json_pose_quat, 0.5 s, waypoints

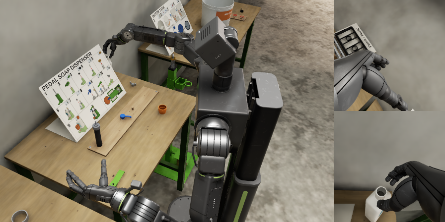R 623 -566 1010, 33 29 -90, 70 -71 2, 42, tips 13 12 105, 20 66 105, 5 66 105, -8 34 56, -18 33 50. L 429 366 1221, 55 -82 16, -83 -56 -6, 81, tips 13 10 103, 18 -89 104, 3 -89 105, -11 -90 102, -24 -88 86. Base. Camera 167 888 1934, 6 -74 -67, -99 -10 3
{"right": {"position": [0.623, -0.566, 1.010], "rotation": [0.075, -0.900, -0.373, -0.212], "gripper": 0.042, "thumb": [0.013, 0.012, 0.105], "index": [0.020, 0.066, 0.105], "middle": [0.005, 0.066, 0.105], "ring": [-0.008, 0.034, 0.056], "little": [-0.018, 0.033, 0.050]}, "left": {"position": [0.429, 0.366, 1.221], "rotation": [0.339, 0.562, -0.323, 0.682], "gripper": 0.081, "thumb": [0.013, 0.010, 0.103], "index": [0.018, -0.089, 0.104], "middle": [0.003, -0.089, 0.105], "ring": [-0.011, -0.090, 0.102], "little": [-0.024, -0.088, 0.086]}, "base": [0.000, 0.000, 0.000]}

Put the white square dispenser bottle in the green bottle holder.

{"right": {"position": [0.630, -0.559, 0.994], "rotation": [0.080, -0.902, -0.368, -0.209], "gripper": 0.041, "thumb": [0.012, 0.012, 0.105], "ring": [-0.009, 0.035, 0.056], "little": [-0.018, 0.033, 0.049]}, "left": {"position": [0.429, 0.366, 1.222], "rotation": [0.340, 0.561, -0.323, 0.682]}, "base": [0.000, 0.000, 0.001]}
